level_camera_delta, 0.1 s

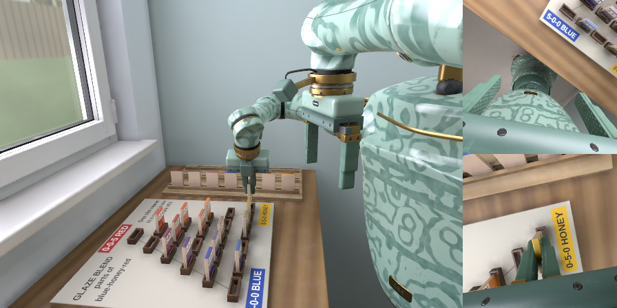R 36 381 854, 4 96 26, 99 0 -16, 7. L 149 191 503, 0 100 0, -20 0 98, 110. Base. Camera 466, -1 31 95, 100 4 0

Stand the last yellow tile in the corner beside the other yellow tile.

R501504499500500500493 L500500500 B500500500
